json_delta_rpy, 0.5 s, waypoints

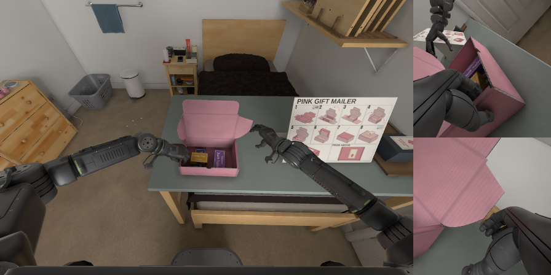R 569 -215 911, 46 27 -84, 80 27 53, 58, tips 13 4 105, 18 75 105, 4 74 105, -11 75 102, -23 76 91. L 488 107 851, 18 -10 -98, -2 99 -10, 4, tips 13 -28 104, 20 -43 105, 4 -45 106, -10 -47 102, -21 -50 91. Base. Head 0 50. Camera 130 0 1441, 64 0 -77, 0 -100 0

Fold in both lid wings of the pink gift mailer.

{"right": {"position": {"x": -2.5, "y": 7.2, "z": 1.0}, "rotation": {"roll": 0.0, "pitch": 0.0, "yaw": 3.0}, "thumb": {"thumb_x": 0.1, "thumb_y": 0.0, "thumb_z": -0.8}, "index": {"index_x": 0.0, "index_y": 0.2, "index_z": 0.0}, "middle": {"middle_x": 0.0, "middle_y": -0.2, "middle_z": 0.0}, "ring": {"ring_x": 0.0, "ring_y": -0.2, "ring_z": 0.0}, "little": {"little_x": 0.0, "little_y": 0.0, "little_z": 0.3}}, "left": {"position": {"x": 0.7, "y": -0.2, "z": 0.2}, "rotation": {"roll": -0.3, "pitch": 0.0, "yaw": 0.3}, "grip": 0.00, "thumb": {"thumb_x": 6.0, "thumb_y": -30.0, "thumb_z": -15.0}, "index": {"index_x": -4.0, "index_y": 12.7, "index_z": -7.0}, "middle": {"middle_x": -0.1, "middle_y": 6.5, "middle_z": -3.2}, "ring": {"ring_x": -0.6, "ring_y": 3.2, "ring_z": -1.0}, "little": {"little_x": -1.3, "little_y": -0.5, "little_z": 0.8}}, "base": {"forward": 0.2, "left": 0.5, "turn_left": 0.0}, "head": {"pan": -0.4, "tilt": 0.1}}
